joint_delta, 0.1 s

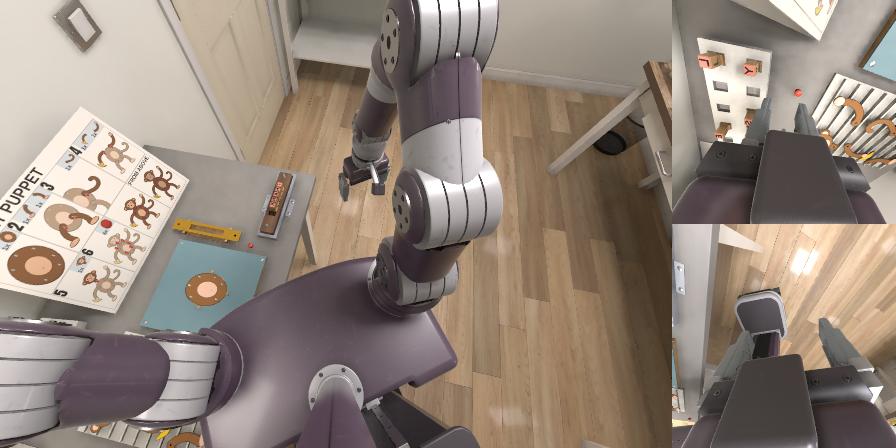R joints 12 10 28 122 0 20 -12, 332 -246 125, 0 0 -100, 0 -100 0, 94. L joints 61 28 31 91 1 30 -91, 251 532 79, 1 -1 -100, -47 -88 1, 36. Torso joints 769. Base. Camera -3 -23 762, 38 -17 -91, -40 -92 0

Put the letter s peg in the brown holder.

R500500500500498500502500 L544563465420490548465500 B500500500
